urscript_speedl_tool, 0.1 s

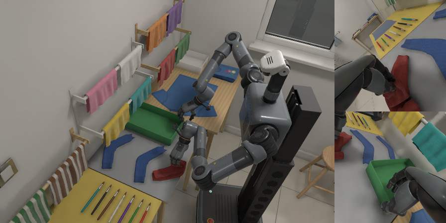R 202 1219 1236, 1 100 0, -99 1 -11, 35, tips 17 21 124, 26 72 125, 6 72 125, -15 73 121. L 125 1276 948, 1 100 1, 49 -1 87, 0, tips 16 -38 125, 24 -52 125, 6 -52 126, -13 -48 121. Base. Camera 1346, 5 68 73, 100 -7 0

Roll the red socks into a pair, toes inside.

speedl(in_tool([0.000, 0.000, 0.000, 0.00, 0.00, 0.00]), a=5) # right
rq_move(162) # right
set_thumb([0.000, 0.000, 0.000]) # right
set_index([0.000, 0.000, 0.000]) # right
set_middle([0.000, 0.000, 0.000]) # right
set_ring([0.000, 0.000, 0.000]) # right
speedl(in_tool([-0.005, 0.049, -0.004, -0.08, 0.00, 0.04]), a=5) # left
rq_move(255) # left
set_thumb([0.000, 0.000, 0.000]) # left
set_index([0.000, 0.000, 0.000]) # left
set_middle([0.000, 0.000, 0.000]) # left
set_ring([0.000, 0.000, 0.000]) # left
set_base([0.000, 0.000, 0.00])
